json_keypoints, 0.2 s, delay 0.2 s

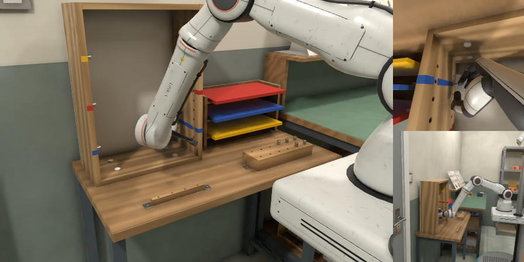R 811 51 126, 64 -71 29, 53 14 -83, 9, tips 24 45 154, 25 89 157, 9 62 105, -14 57 94, -30 55 84. Base. Camera -182 561 480, 80 -49 -35, -52 -85 0
{"arm": {"points": [733.8, 135.3, 91.0, 803.4, 48.6, 138.5, 819.0, 52.7, 114.3], "thumb": [23.9, 45.0, 154.3], "index": [24.8, 88.8, 157.1], "middle": [8.9, 61.8, 105.0], "ring": [-13.8, 56.8, 93.9], "little": [-30.5, 55.4, 84.4]}, "base": [0.0, 0.0, 0.000]}

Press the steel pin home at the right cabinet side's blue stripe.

{"arm": {"points": [723.9, 158.0, 96.7, 797.5, 70.3, 133.9, 808.3, 74.7, 117.7], "thumb": [26.0, 60.3, 148.2], "index": [27.8, 73.0, 149.5], "middle": [8.9, 61.8, 100.0], "ring": [-13.8, 56.8, 90.0], "little": [-29.5, 56.4, 80.4]}, "base": [0.1, -0.1, 0.001]}
